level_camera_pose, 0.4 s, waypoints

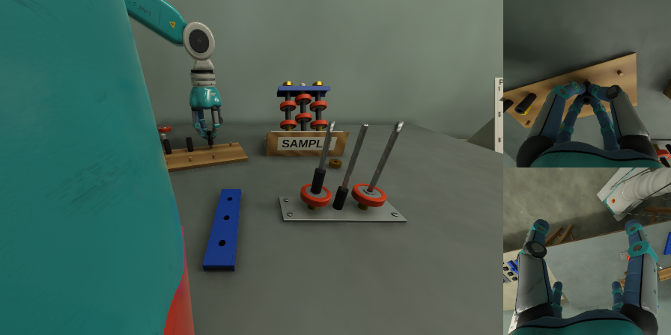R 412 -152 -51, 0 100 0, -53 0 85, 126, tips 0 -73 123, 72 0 123, 0 72 123, -72 0 123. L -122 159 473, -1 100 0, 71 1 70, 10, tips 0 11 124, 12 0 124, 0 -12 124, -11 0 124. Base. Head 58 30. Camera 215, 0 50 87, 100 0 0
R603462237500600500447500585126t500500500i500500500m500500500r500500500 L469540368499600500571501570010t500500500i500500500m500500500r500500500 B500500500 E500500

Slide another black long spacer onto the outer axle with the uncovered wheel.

L482524358500600500571501570000t500486492i481500488m500521487r519500488
